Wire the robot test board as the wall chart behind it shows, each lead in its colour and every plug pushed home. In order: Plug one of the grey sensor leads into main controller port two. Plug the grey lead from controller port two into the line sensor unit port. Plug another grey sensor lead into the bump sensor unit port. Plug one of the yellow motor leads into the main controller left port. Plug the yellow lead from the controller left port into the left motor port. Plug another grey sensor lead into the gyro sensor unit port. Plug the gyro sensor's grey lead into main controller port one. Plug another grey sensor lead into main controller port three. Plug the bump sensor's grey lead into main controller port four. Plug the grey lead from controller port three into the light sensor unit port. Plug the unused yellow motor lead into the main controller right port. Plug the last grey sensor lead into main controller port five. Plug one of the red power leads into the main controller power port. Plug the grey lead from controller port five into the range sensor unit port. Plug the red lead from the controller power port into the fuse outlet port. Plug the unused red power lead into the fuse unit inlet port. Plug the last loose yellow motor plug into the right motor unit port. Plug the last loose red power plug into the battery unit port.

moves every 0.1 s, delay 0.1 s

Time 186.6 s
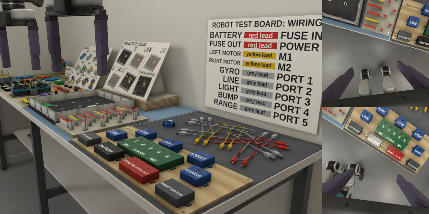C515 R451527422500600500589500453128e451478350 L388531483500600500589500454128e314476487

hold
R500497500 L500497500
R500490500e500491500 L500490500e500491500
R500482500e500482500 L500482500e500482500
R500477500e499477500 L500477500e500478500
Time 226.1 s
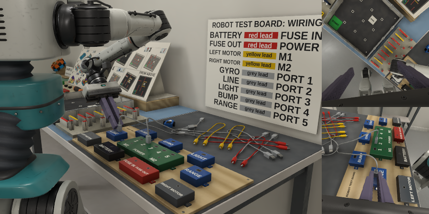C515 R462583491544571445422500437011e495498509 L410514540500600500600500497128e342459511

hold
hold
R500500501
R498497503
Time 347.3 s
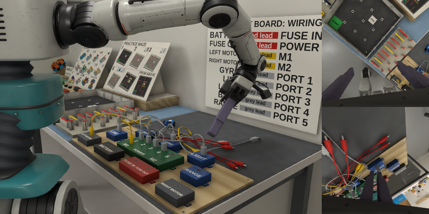C515 R534575449447571453501446416009e532489428 L410514540500600500600500497128e342459512

R494504503475532477500
R494504504475532477500
R494504504475532476503
R495504503476532475503
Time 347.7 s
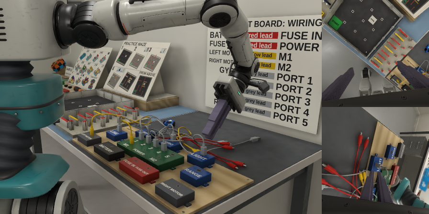C515 R532577450449571451451429449009e532489430 L410514540500600500600500497128e342459512

R494504503476532475503
R494504503476532476503
R494504504477532476494
R495504503478530476500
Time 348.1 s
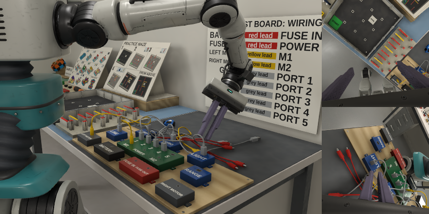C515 R529579452451571449414451515012e533489432 L410514540500600500600500497128e342459512

R495503503480528478500
R496504502484522483500
R497506502488516487500
R499511501493509492500
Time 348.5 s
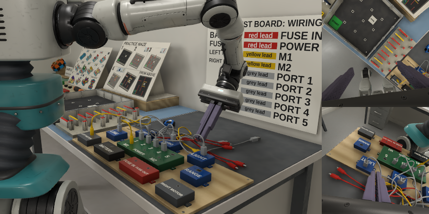C515 R527580453453571447420490559003e533489433 L410514540500600500600500497128e342459512

R499515500497504497500
R500514500
R500510500
R500507500
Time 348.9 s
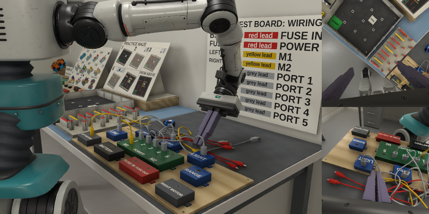C515 R526586454453570447425500566003e533493436 L410514540500600500600500497128e342459512

R500506500
R500505500
R500505500
R500505500
